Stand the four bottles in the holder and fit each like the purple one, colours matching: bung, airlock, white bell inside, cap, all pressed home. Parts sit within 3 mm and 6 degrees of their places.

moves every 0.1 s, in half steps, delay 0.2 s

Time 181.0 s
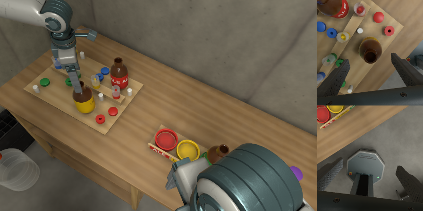C556 R522615259500600500537500407128e561559184 L438660380500600500527500404100e355577371

L499498498
hold
hold
L501498497
hold
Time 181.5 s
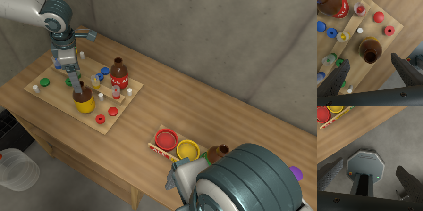C556 R522615259500600500537500407128e561559184 L438660380500600500527500404100e354577371

hold
hold
L499512496
L499528496
L499552496
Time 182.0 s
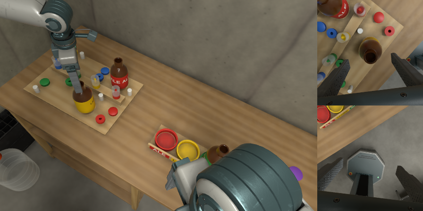C556 R522615259500600500537500407128e561559184 L438660380500600500527500404100e355577371

L499568496
L500582496
L499586496
L499582498
L499574498
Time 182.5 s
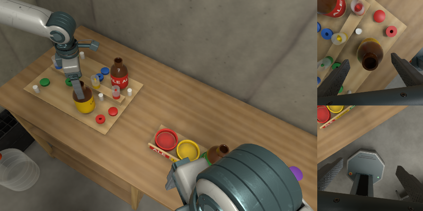C556 R522615259500600500537500407128e561559184 L438672379500600500527500404100e358578373

L497560499
L499546496
L499528496
hold
L499502498
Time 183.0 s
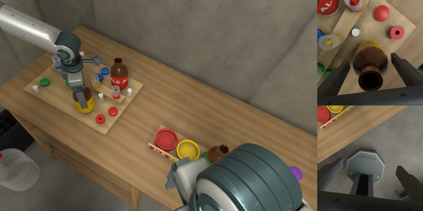C556 R522615259500600500537500407128e561559184 L438688380500600500527500404100e363580376

hold
L499498498500500500460
L499498498500500500460
L499498498500500500460
L499498498500500500490
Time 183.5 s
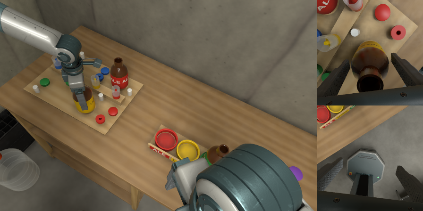C556 R522615259500600500537500407128e561559184 L438690379500600500527500404091e364580377

L499496498500500500490
L499482498500500500490e495504498
L499466496e489502493
L499444496e483496489
L499434496e481492488
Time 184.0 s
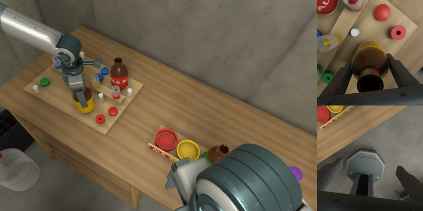C556 R522615259500600500537500407128e561559184 L438689380500600500527500404077e364581377

L499432496e481492488
L499444496
L499462498
hold
hold
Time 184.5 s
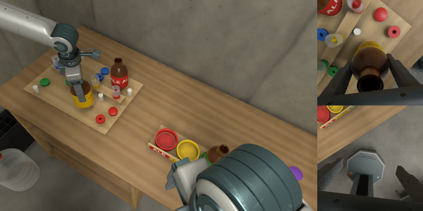C556 R522615259500600500537500407128e561559184 L438678379500600500527500404077e359579374

hold
hold
hold
hold
L499494496
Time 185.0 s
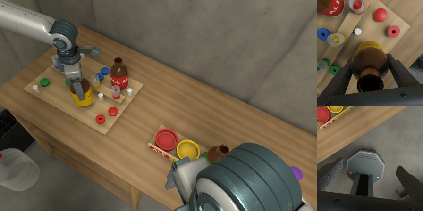C556 R522615259500600500537500407128e561559184 L438677380500600500527500404077e359579374

hold
hold
L518484487
L543476477
L578474462
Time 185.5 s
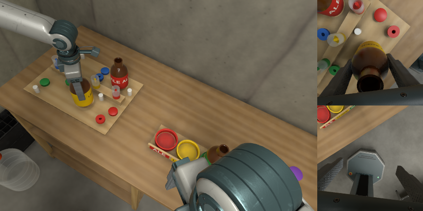C556 R522615259500600500537500407128e561559184 L438677380500600500527500404077e359579374

L601480451
L619488442
L625492440
L625492440
L623492441
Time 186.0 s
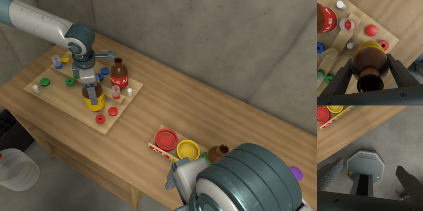C556 R522615259500600500537500407128e561559184 L454674372500600500527500404077e373584381

L623492441e644536525
L623494441
L625494440
L625494440
L625494440
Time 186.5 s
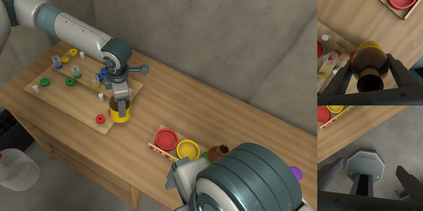C556 R522615259500600500537500407128e561559184 L482674360500600500527500404077e402593388

L622494439
L622494439
L622492439e639516467
L625492440e638514458
L623492441e634512452
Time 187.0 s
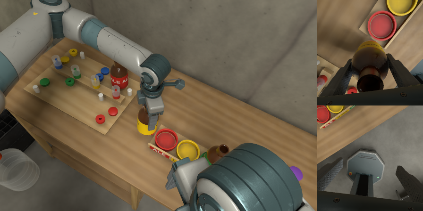C556 R522615259500600500537500407128e560559184 L509674348499600500527500404077e433600386

L623496441e631512444
L621500441e623510441
L608506446e607508443
L590510455
L561516468
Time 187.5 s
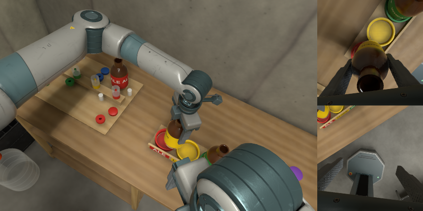C556 R522615259500600500537500407128e560558185 L536675336499600500527500404077e461603376

L534520483
L512514491
L503504497
hold
hold
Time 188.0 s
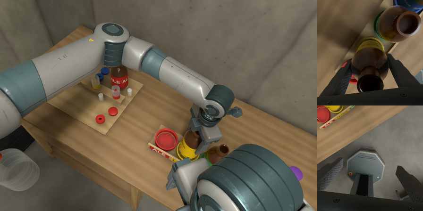C556 R522615259500600500537500407128e560558185 L549680330500600500527500404077e473605369

hold
hold
L497496499
L497498499
L497502499
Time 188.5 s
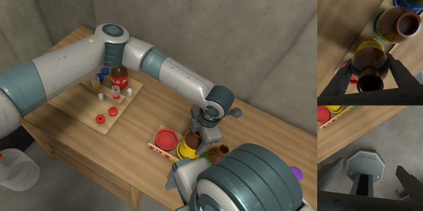C556 R522615259500600500537500407128e560559185 L549680330500600500527500404077e473605369

L499504498
L499506496
L499508496
L497508497
L497508499
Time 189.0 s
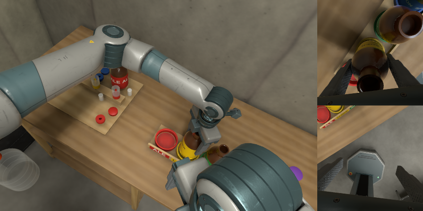C556 R522615259500600500537500407128e560559185 L549682330500600500527500404077e473606369

L497506499
L497506499
L499506496
L499508496
L499508496
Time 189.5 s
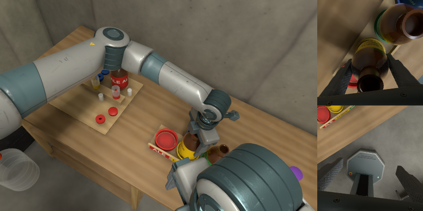C556 R522615259500600500537500407128e560559185 L549685330500600500527500404077e473608368

L497508499
L497506499
L497506497
L499506496
L499510496
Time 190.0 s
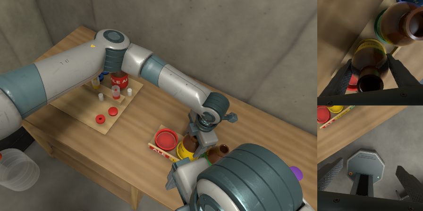C556 R522615259500600500537500407128e560559185 L549688330500600500527500404077e473610368

L499494496
hold
hold
hold
hold
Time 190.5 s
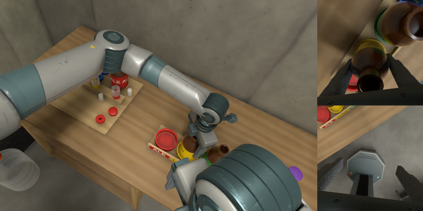C556 R522615259500600500537500407128e560559185 L549689330500600500527500404077e473610368

hold
L499498496500500500523
hold
hold
hold
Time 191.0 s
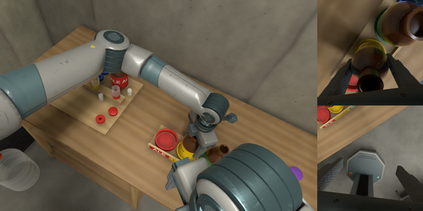C556 R522615259500600500537500407128e560559185 L549689330500600500527500404089e473610368

hold
L497498499
hold
hold
hold
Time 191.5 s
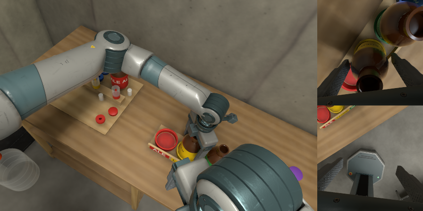C556 R522615259500600500537500407128e560559185 L549689330500600500527500404100e473610368

hold
L498498501
hold
hold
hold
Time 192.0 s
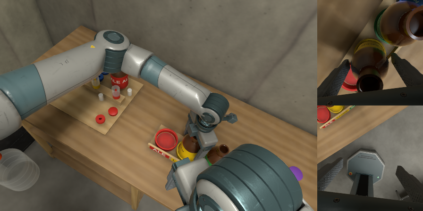C556 R522615259500600500537500407128e560559185 L549689330500600500527500404100e473610368

L497472497
L497444497
L499408498
L499386498
L500372500e507434508
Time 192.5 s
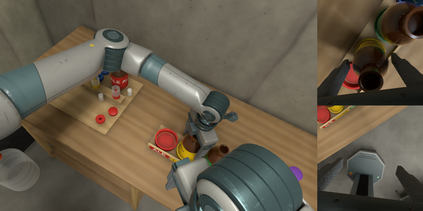C556 R522615259500600500537500407128e560559185 L549685330500600500527500404100e473609368

L498368505
L497370516
L497376531
L497398561
L495426588
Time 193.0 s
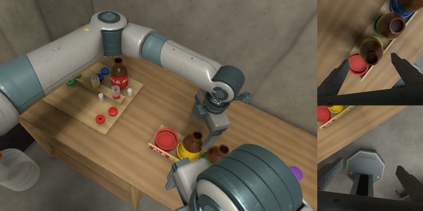C556 R522615259500600500537500407128e560559185 L549659331501600500527500404100e473596371

L489460611
L485482623
L477496626e458494524
L468498625e458492524
L461498622e452494525
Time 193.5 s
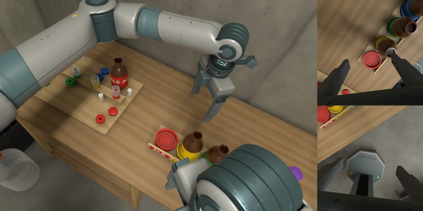C556 R522615259500600500537500407128e560559185 L548645350500600499527499404100e466589375

L454498620e452496525
L443498616
L434498613
L424498606
L415498598
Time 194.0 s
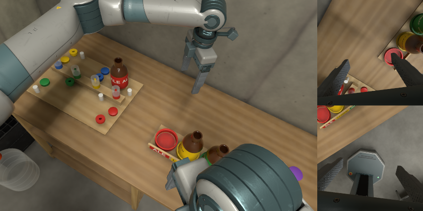C556 R522615259500600500537500407128e560559184 L539645377500600499527499404100e454587381

L407498589e423496523
L397496579
L391498569
L384500561
L381500552
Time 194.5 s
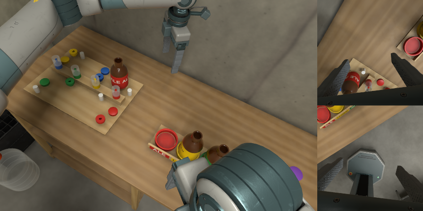C556 R522615259500600500537500407128e560558184 L521645399500600499527499404100e437587387

L376498545
L375502537
L372506529
L374520522
L380532516
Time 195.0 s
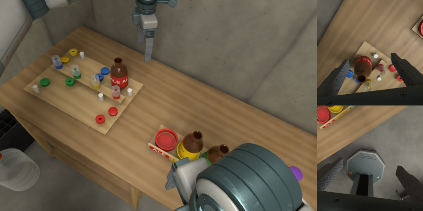C556 R522615259500600500537500407128e561559184 L496646411501600500527500404100e413587389

L403548509
L433558504
L463556499
L484546497
L495526498
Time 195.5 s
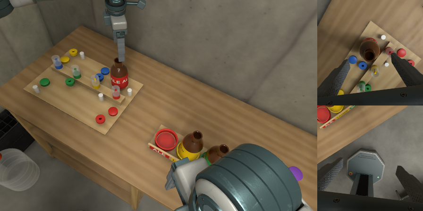C556 R522615259500600500537500407128e561559184 L473654414501600500527500404100e391587387

hold
hold
L499498496
hold
hold
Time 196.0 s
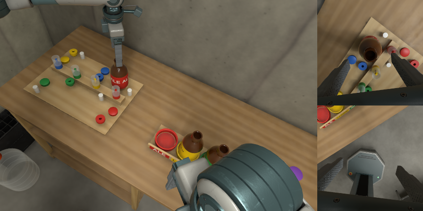C556 R522615259500600500537500407128e561559184 L471660415500600500527500404100e390588387

hold
hold
L500496496
hold
hold
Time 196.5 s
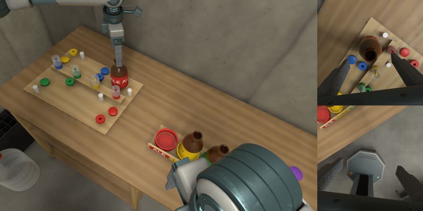C556 R522615259500600500537500407128e561559184 L471660414500600500527500404100e390588387

hold
L502504499
L506514500
L506530500
L504546499
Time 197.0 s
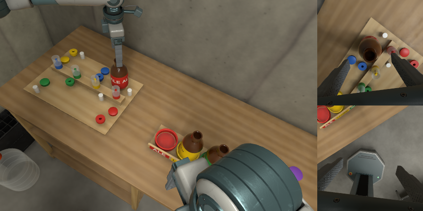C556 R522615259500600500537500407128e561559184 L471660414500600500527500404100e390588387

L499568498
L499586496
L497596497
L497594497
L499578498e520516503
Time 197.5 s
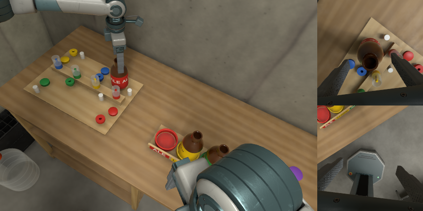C556 R522615259500600500537500407128e561559184 L472672415500600500527500404100e392590387

L499560496e520512503
L499534498
L497516499
hold
L499500496
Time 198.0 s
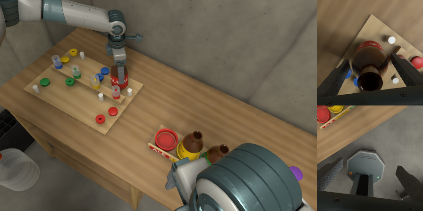C556 R522615259500600500537500407128e560559184 L472689414500600500527500404100e396593387

hold
L499498498500500500460
L499496498500500500460
L499496498500500500460
L499496498500500500490
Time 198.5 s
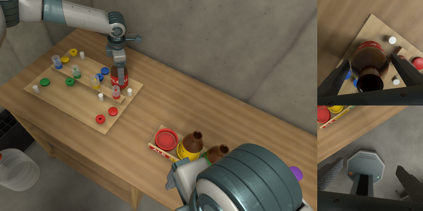C556 R522615259500600500537500407128e560559184 L472690415500600500527500404088e396593387

L499488498500500500490
L499474498500500500490
L499454498
L500434496
L498426494502500499500
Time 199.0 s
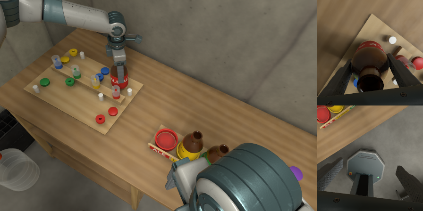C556 R522615260500600500537500407128e560559184 L472689415500600500527500404079e396593387

L498434494
L499452496
L499474498
hold
hold
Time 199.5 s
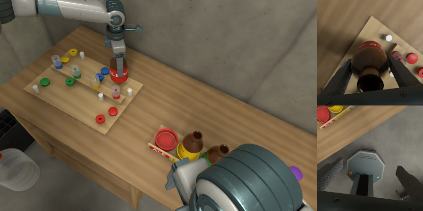C556 R522615259500600500537500407128e560559184 L472677414500600500527500404079e393591387

hold
hold
hold
L519484488
L541476478
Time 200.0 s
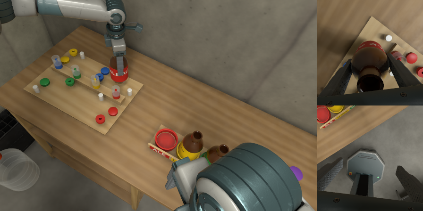C556 R522615259500600500537500407128e560559184 L472677415500600500527500404079e393591387

L574474459
L596480442
L607486427
L608490418e596512504
L603492412e599512501
